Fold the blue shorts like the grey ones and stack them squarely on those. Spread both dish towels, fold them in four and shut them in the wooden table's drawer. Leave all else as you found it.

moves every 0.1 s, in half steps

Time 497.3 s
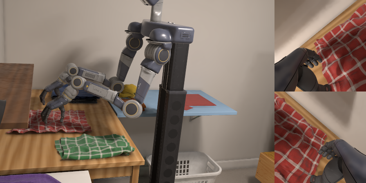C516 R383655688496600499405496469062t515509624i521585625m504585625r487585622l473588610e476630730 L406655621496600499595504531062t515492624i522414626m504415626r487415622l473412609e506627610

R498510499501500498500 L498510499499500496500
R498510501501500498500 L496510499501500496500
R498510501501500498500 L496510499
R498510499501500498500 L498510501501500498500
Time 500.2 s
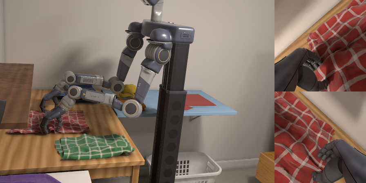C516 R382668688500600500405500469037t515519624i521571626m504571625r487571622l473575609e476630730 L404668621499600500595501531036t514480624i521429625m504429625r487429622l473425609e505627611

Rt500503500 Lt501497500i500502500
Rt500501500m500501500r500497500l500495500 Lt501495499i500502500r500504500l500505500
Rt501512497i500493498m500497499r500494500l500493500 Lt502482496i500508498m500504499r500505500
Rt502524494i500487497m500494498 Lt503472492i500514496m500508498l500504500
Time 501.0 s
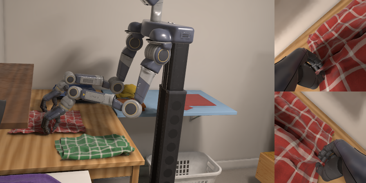C516 R382669688500600500405500469004t517541620i521558623m504564623r487562622l473564609e476630730 L404669621499600500595501531003t517458620i521441623m504438624r487438622l472436609e506627611

Rt499493503i500501501r500497500l500497500 Lt499507503i500499501m500501501r500504500l500504500
Rt499494502i500501501m500498501r500497500l500497500 L502502501t499506502
Rt500495502r500497500l500497500 Lt499505501i500498501r500502500l500502500
Rt500495501i500502501m500499501 Lt500503501r500502500l500502500
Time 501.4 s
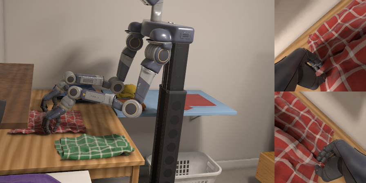C516 R382669688499600500405499469011t516535623i521558624m504562624r487558622l472560609e476630730 L404669621499600500595501531010t515465623i521441624m504439624r487442622l472440609e506627611

Rt500496501 Lt500503501i500498501m500500501
Rr500499500l500499500
Rt500497501 Lt500503501
Rt500500501i500500501m500499500 Lt500499500i500500501m500501500
Rt501510498i500495499m500497500 Lt501489497i500505499m500504499r500501500
Rt502521492i500488496m500493498 Lt502478492i499511496m500507498l500501500
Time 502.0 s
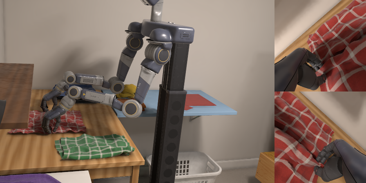C516 R382669688500600500405500469010t516534623i521558625m504561625r487556622l472558609e476630730 L404669621499600500595501531009t515465623i521442625m504440625r487444622l472442609e506627611

Rt503528487i499484494m500490497r500498500l500498500 Lt503472487i499516494m500509497r500502500l500502500
Ri499486494
Rr500497500l500498500 Lt503477489i500514494m501505498r500502500l500502500
Rt503523489i500485494m501493497l500498500 Li500515494m501504499r500502500l500502500
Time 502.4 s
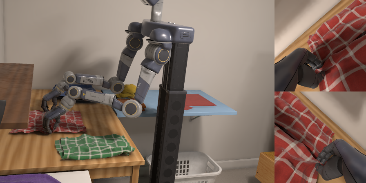C516 R382669688500600500405500469000t516541621i520555624m504556624r487554622l472557609e476630730 L404669621499600500595501531000t516458621i521444624m504447623r487446622l472444609e506627611

Rr500498500l500498500 Lt503477489i499516494m500505499r500502500l500502500
Rt503523489i499484494r500498500l500498500 Lt502476488m500505498r500502500l500502500
Rt502524488m500492497l500498500 Li498518493m500505498r500502500l500502500
Ri498483493 Lt503475488m501505498r500502500
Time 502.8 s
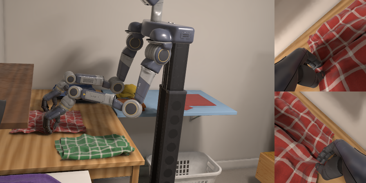C516 R382669688500600500405499469000t516541622i520555625m504555624r487552622l472554609e476630730 L404669621499600500595501531000t515458622i518443625m504448623r487448622l472447609e506627611

Rr500499500 Ll501502500
Rt504525488r500499500l500499500 Li502519493m500506498r500501500
Rm501493497 Lt504475487
Lr500501500l500501500
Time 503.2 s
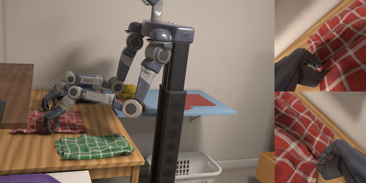C516 R382669688500600500405499469000t514541622i517555625m504555624r487551622l472553609e476630730 L404668621499600500595501531000t516458622i519444625m504449624r487450622l473448609e506627611

Ri503482493m501492497r500499500 Lt503473486i501519492m501506497r500502500l500501500
Lm501506497
Rt504526488l500499500 Li500520492l500501500
Rt502526487i497482492r500499500
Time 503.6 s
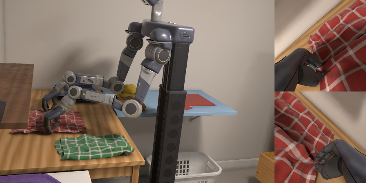C516 R382669688499600500405499469000t517542622i524554625m505554624r487550622l472552609e476630730 L404668621499600500595501531000t516457622i517444626m504451623r487451622l473449609e505627611

Rm500492497l501498500
R502500499t503526487r500499500 L503500497t503473486m501505498r500501500l500501500
R502492499 L503492497
R502484501i503480492r500499500 L502484499
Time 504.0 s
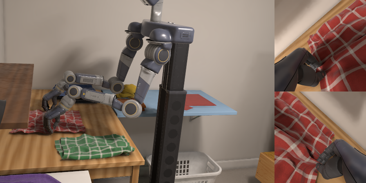C516 R382668688500600500405500469000t514542622i516556625m504553624r487549622l473551609e476630730 L404668621500600500595500531000t517457622i516444626m504451623r487452622l472450609e506627611

R502478501t505527487 L502478501
R502478501i501479491m501492496 L502476501t502472486i503521491e491492490
R502478499m501492496r500499500l500499500e489496507 L502478499
R502472499499500502500m501491496 L502474499m500506497
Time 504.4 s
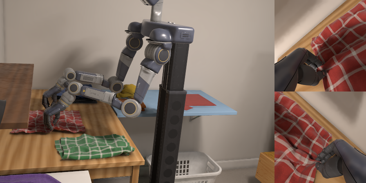C516 R382663688500600500405500469000t515543622i520556626m504553625r487548622l473550609e475630730 L404663621500600500595500531000t521456623i523443626m505453623r487452622l472450609e505626609

R502466501499500504500t504526486 L502468501499500502500t499472485i497522490r500501500l500501500
R502464501499500504500 L502462501497500505500m500504498
R502464501499500504500 L502462501498500507500
R502462501497500505500 L502462501498500507500
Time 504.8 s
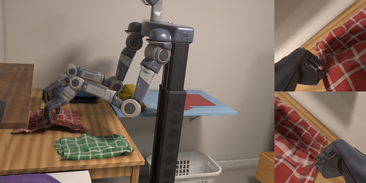C516 R382655688496600499405496469000t515543622i520556626m504553625r487548622l473550609e475630731 L404655621496600499595505531000t520456623i522443627m504454622r487453622l472451609e504626609

R502462501497500505500 L504464499499500504500
R502464499498500507500 L504464499499500504500i497523490
R502464499 L502464499498500507500
R504476501499500502500 L502474499
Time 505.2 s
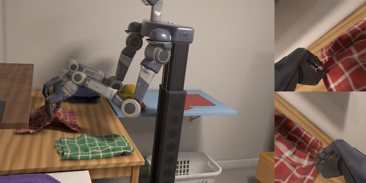C516 R382647688492600497405492469000t515543622i520556626m504553625r487548622l473550609e474629731 L404647621492600497595509531000t520456623i523443627m504454622r487453622l472451609e504626609

hold
hold
hold
R502498499
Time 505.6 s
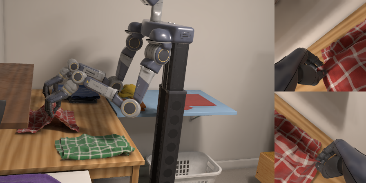C516 R382647688492600497405492469000t515543622i520556626m504553625r487548622l473550609e474629731 L404647621492600497595509531000t520456623i523443627m504454622r487453622l472451609e504626609

R502498499
L502500501
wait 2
R502472501501500504500 L502472501499500502500
R504446501500500506500 L502446501499500504500
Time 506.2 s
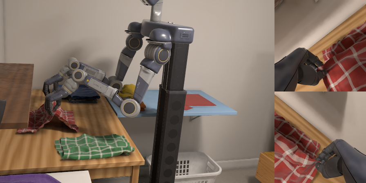C516 R382643688490599497406490469000t515543622i520556626m504553625r487548622l473550609e474629731 L404643621490599497595510531000t520456623i523443627m504454622r487453622l472451609e504626609

R506436498498500507500 L504436501500500506500
R506438498497502505500 L505438503498500507500
R506438500497502505500 L504438501497500505500e477484485
R504440501497500505500 L504440501499500504500e477482483
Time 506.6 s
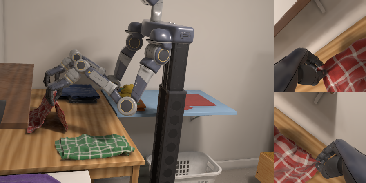C516 R383629688486599495406485470000t515543622i520556626m504553625r487548622l473550609e470628730 L404629621486599495594515531000t520456623i523443627m504454622r487453622l472451609e500623606

R504448501499500504500 L504448501499500504500
R505456503499500504500 L505458503499500504500
R505460503 L505460503
R504460501499500502500 L504460501499500502500
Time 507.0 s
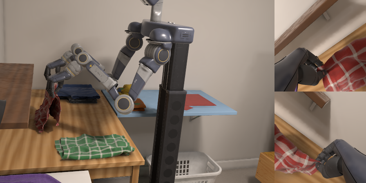C516 R383620688483598494406482470000t515543622i520556626m504553625r487548622l473550609e466626730 L405620622483598495594518531000t520456623i523443627m504454622r487453622l472451609e496620605

R506462500499500504500 L504460501497502503500
R506462500 L506462500499502504500
R506460500499500502500 L506462500499500504500
R506462500499500502500 L504464501
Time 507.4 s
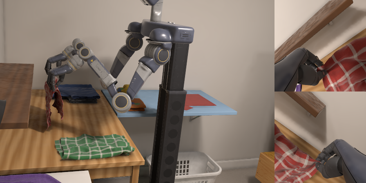C516 R384611688481598494407480470000t515543622i520556626m504553625r487548622l473550609e462624729 L405611622481598494593520530000t520456623i523443627m504454622r487453622l472451609e493618604

R504478501 L504476501
hold
hold
hold
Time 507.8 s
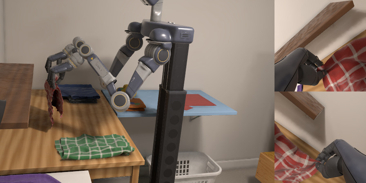C516 R384610688481598494407480470000t515543622i520556626m504553625r487548622l473550609e461623729 L406610622481598494593520530000t520456623i523443627m504454622r487453622l472451609e491617603

B496500500
B484500500
R505496503 B468500500
B455500500
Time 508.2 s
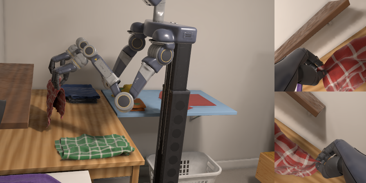C516 R392611691481598494407480470000t515543622i520556626m504553625r487548622l473550609e467623731 L413610624481598494593520530000t520456623i523443627m504454622r487453622l472451609e498617605

B449500500
B450500500
B458500500
R488506495 L489506497500500500500 B471500500
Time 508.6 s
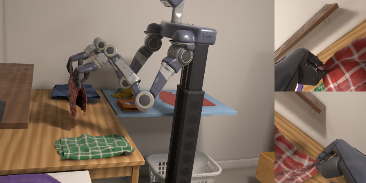C516 R414609698480598493407479470000t515543622i520556626m504553625r487548622l473550609e488623737 L436609631480598493593521530000t520456623i523443627m504454622r487453622l472451609e518617612

B488500500
hold
hold
hold
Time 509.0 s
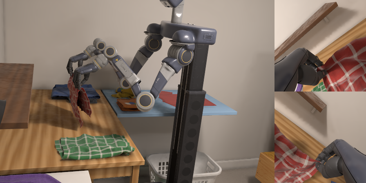C516 R413610697481598494407480470000t515543622i520556626m504553625r487548622l473550609e490623738 L434610631481598494593520530000t520456623i523443627m504454622r487453622l472451609e521617613

hold
hold
hold
hold
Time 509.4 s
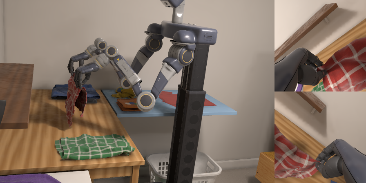C516 R415609698480598494407479470000t515543622i520556626m504553625r487548622l473550609e491623738 L436609631480598493593521530000t520456623i523443627m504454622r487453622l472451609e521617613

hold
hold
hold
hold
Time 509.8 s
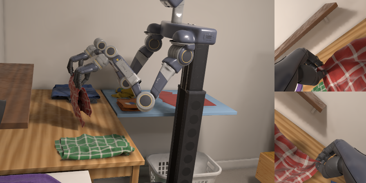C516 R414610697481598494407480470000t515543622i520556626m504553625r487548622l473550609e491623738 L435610631480598494593521530000t520456623i523443627m504454622r487453622l472451609e521617613

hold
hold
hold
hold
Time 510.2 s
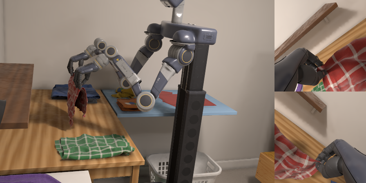C516 R414610697481598494407480470000t515543622i520556626m504553625r487548622l473550609e491623738 L436610631480598494593521530000t520456623i523443627m504454622r487453622l472451609e521617613

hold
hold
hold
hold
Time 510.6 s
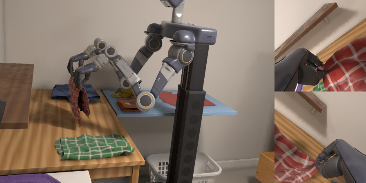C516 R414610697481598494407480470000t515543622i520556626m504553625r487548622l473550609e491623738 L436610631480598494593521530000t520456623i523443627m504454622r487453622l472451609e521617613

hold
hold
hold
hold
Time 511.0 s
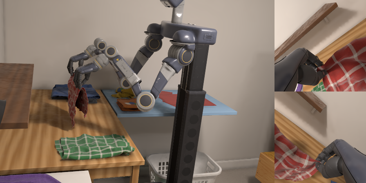C516 R414610697481598494407480470000t515543622i520556626m504553625r487548622l473550609e491623738 L436610631480598494593521530000t520456623i523443627m504454622r487453622l472451609e521617613

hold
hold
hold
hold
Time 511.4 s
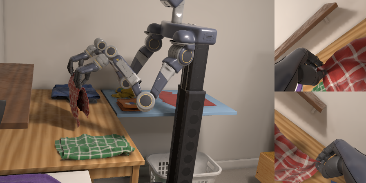C516 R414610697481598494407480470000t515543622i520556626m504553625r487548622l473550609e491623738 L436610631480598494593521530000t520456623i523443627m504454622r487453622l472451609e521617613

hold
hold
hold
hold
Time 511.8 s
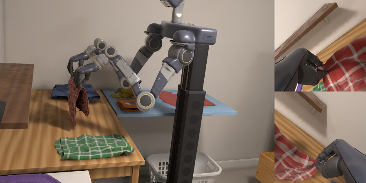C516 R414610697481598494407480470000t515543622i520556626m504553625r487548622l473550609e491623738 L436610631480598494593521530000t520456623i523443627m504454622r487453622l472451609e521617613

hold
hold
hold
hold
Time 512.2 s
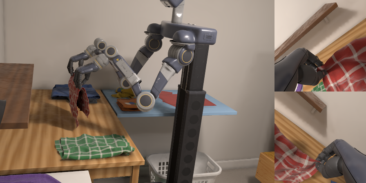C516 R414610697481598494407480470000t515543622i520556626m504553625r487548622l473550609e491623738 L436610631480598494593521530000t520456623i523443627m504454622r487453622l472451609e521617613

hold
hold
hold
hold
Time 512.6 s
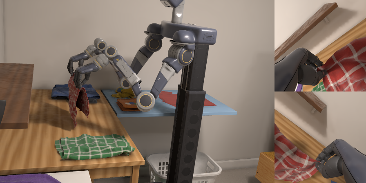C516 R414610697481598494407480470000t515543622i520556626m504553625r487548622l473550609e491623738 L436610631480598494593521530000t520456623i523443627m504454622r487453622l472451609e521617613

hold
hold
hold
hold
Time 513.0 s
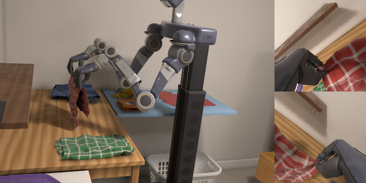C516 R414610697481598494407480470000t515543622i520556626m504553625r487548622l473550609e491623738 L436610631480598494593521530000t520456623i523443627m504454622r487453622l472451609e521617613

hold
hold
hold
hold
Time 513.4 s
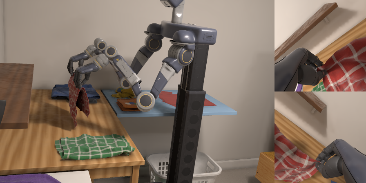C516 R414610697481598494407480470000t515543622i520556626m504553625r487548622l473550609e491623738 L436610631480598494593521530000t520456623i523443627m504454622r487453622l472451609e521617613

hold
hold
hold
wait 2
R486500495 L486500495
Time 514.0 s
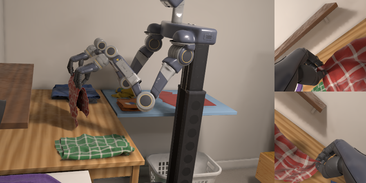C516 R414610697481598494407480470000t515543622i520556626m504553625r487548622l473550609e491623738 L436610631480598494593521530000t520456623i523443627m504454622r487453622l472451609e521617613

R468502490 L468502490
R461504488 L459504486
R461504488 L459504486
R461502488 L461502488
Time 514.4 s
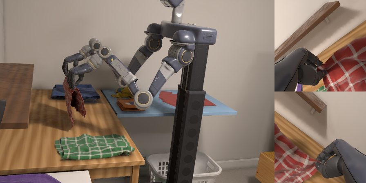C516 R406611695481598494407480470000t515543622i520556626m504553625r487548622l473550609e486620737 L427611628481598494593520530000t520456623i523443627m504454622r487453622l472451609e518614612

R464500489 L464502489
R464502489 L464502489
R466504489501500502500 L466504489
R479510493 L479510491
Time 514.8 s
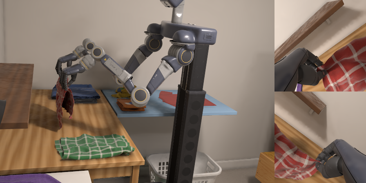C516 R398611693481598494407480470000t515543622i520556626m504553625r487548622l473550609e482616735 L419611626480598493593521530000t520456623i523443627m504454622r487453622l472451609e514611612

R493518498 L495516497
R500520500 L502520499
R504520501 L504522501
R514522505 L514524505
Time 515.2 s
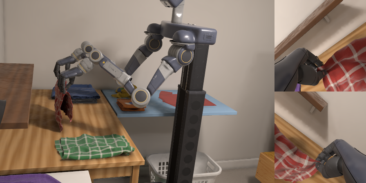C516 R396616692480598494407480470000t515543622i520556626m504553625r487548622l473550609e484618735 L417616625480598494593521530000t520456623i523443627m504454622r487453622l472451609e515612613

R524526506499500502500 L522524506
R529528507 L529526507501500502500
R529526509 L531526508
R529526509 L529526509
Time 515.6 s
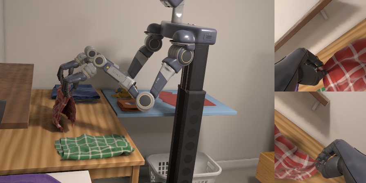C516 R401622693479598493407478470000t515543622i520556626m504553625r487548622l473550609e491623737 L423622627479598494593522530000t520456623i523443627m504454622r487453622l472451609e522618614

R529526507 L529528507498500501500e530518502
R529526507501500502500 L529528507
R529528509 L529528507
R531530508 L531528508501500502500
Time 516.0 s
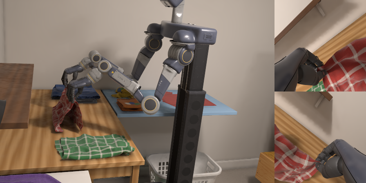C516 R407629695478597493407477470000t515543622i520556626m504553625r487548622l473550609e499627738 L429629628479598493593522530000t520456623i523443627m504454622r487453622l472451609e529622616

R536530509498498501500 L534528510501502502500
R536528509 L536530509499502502500
R536530511501498502500 L538530509
R536530509501498502500 L536530511501502502500
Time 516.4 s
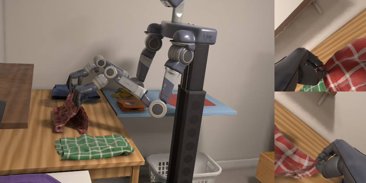C516 R415635697478597493408476469000t515543622i520556626m504553625r487548622l473550609e510631740 L436635630477597493593524529000t520456623i523443627m504454622r487453622l472451609e539628620

R536530509499498502500 L536530509501502502500
R536530509 L536530509499502502500
R536530511501498502500 L536530509
R536530511 L536532511498502501500
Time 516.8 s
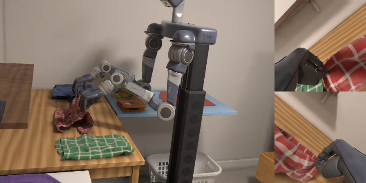C516 R422642699476597492409475468000t515543622i520556626m504553625r487548622l473550609e522633741 L443642632476597493593525527000t520456623i523443627m504454622r487453622l472451609e550632626

R536532509498498501500 L536530509
R534528510499498502500 L534528510501502502500
R534526510499498502500 L533526508
R534526510501498502500 L533526508499502502500
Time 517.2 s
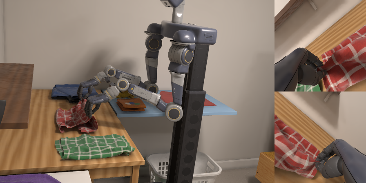C516 R430649701475596491409473467000t515543622i520556626m504553625r487548622l473550609e534634741 L451649634475596493593526526000t520456623i523443627m504454622r487453622l472451609e561634635

R533526508501498502500 L533526508499502502500
R533526508499496502500 L534526510499502502500
R534526510 L534526510499502502500
R532526510499498502500 L533526508501502502500
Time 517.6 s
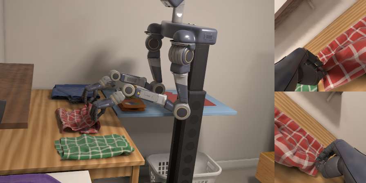C516 R437655703474596490411472465000t515543622i520556626m504553625r487548622l473550609e545632741 L458655636473596493593528524000t520456623i523443627m504454622r487453622l472451609e572633645

R531524508 L533524508501502502500
R531520508501498502500 L531520508499502502500
R531516508 L529516509499502502500e533486539
R529514509498498501500r500499500 L529514507501502502500
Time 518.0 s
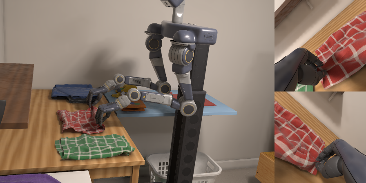C516 R442659704472596489411470464000t515543622i520556626m504553625r487548622l473550609e554630741 L464659638471595493593530522000t520456623i523443627m504454622r487453622l472451609e581630654

R529514509 L529514509
R529514507501498502500 L529516509501502502500
R529514507501498502500 L529514507
R522510506 L524510506
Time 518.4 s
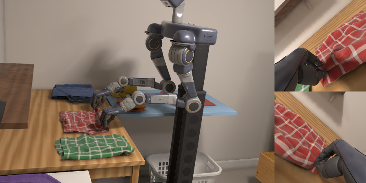C516 R449663706472595488412469463000t515543622i520556626m505553625r487547622l473550609e561627741 L470663639470595494593531521000t520456623i523443627m504454622r487453622l472451609e587626659

R518506504 L518506505
R513506503 L513506503
R513506503 L511506503
R509504502 L509504502
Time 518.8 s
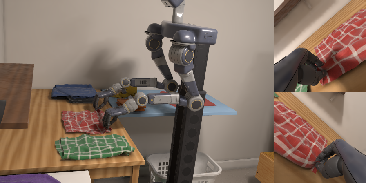C516 R452664707472595488412469463000t515543622i520556626m505553625r487547622l473550609e564626742 L473664640470595494593531521000t520456623i523443627m504454622r487453622l472451609e590624661

L504500501
hold
hold
R494482500 L493482498
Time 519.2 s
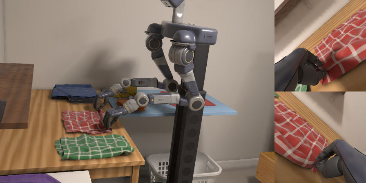C516 R453665707472595488412469463000t515543622i520556626m505553625r487547622l473550609e565626742 L474665641470595494593531521000t520456623i523443627m504454622r487453622l472451609e590624661

R487464497e484508488 L486466495
R484458496500502500500 L484460496499498498500
R484458494501502498500 L484460496
R484460494 L484458496
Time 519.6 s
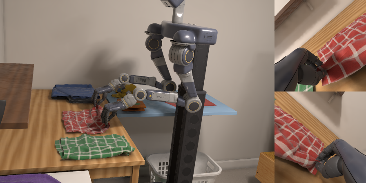C516 R449657706472595489412470464000t515543622i520556626m505553625r487547622l473550609e560628740 L471657640471595493593530522000t520456623i523443627m504454622r487453622l472451609e586627659

R484460496500502500500 L486458495499498498500
R489456497500502500500 L488458495
R491454498 L489456497
R491454496 L491454498
